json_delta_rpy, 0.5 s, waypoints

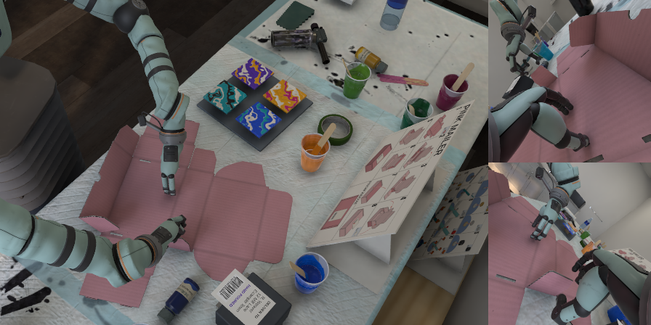R 585 -183 71, 9 22 -97, 36 90 24, 30, tips 13 10 91, 13 69 91, 5 36 62. L 509 -3 15, 0 0 -100, -30 95 0, 48, tips 13 -8 105, 17 -69 105, 4 -69 105. Base. Camera 818 -623 1089, -11 56 -82, 96 26 5

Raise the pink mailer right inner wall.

{"right": {"position": {"x": -65.9, "y": -92.8, "z": -3.6}, "rotation": {"roll": 0.2, "pitch": 0.3, "yaw": 0.1}, "thumb": {"thumb_x": -0.1, "thumb_y": -0.6, "thumb_z": -0.3}, "index": {"index_x": -0.8, "index_y": -0.2, "index_z": 0.0}, "middle": {"middle_x": 0.4, "middle_y": -0.3, "middle_z": -0.3}}, "left": {"position": {"x": -0.9, "y": 1.0, "z": -8.9}, "rotation": {"roll": -0.3, "pitch": -0.1, "yaw": 0.1}, "grip": 0.60, "thumb": {"thumb_x": -0.2, "thumb_y": -0.2, "thumb_z": 0.3}, "index": {"index_x": 0.0, "index_y": -0.6, "index_z": 0.1}, "middle": {"middle_x": -0.3, "middle_y": -0.8, "middle_z": 0.2}}}
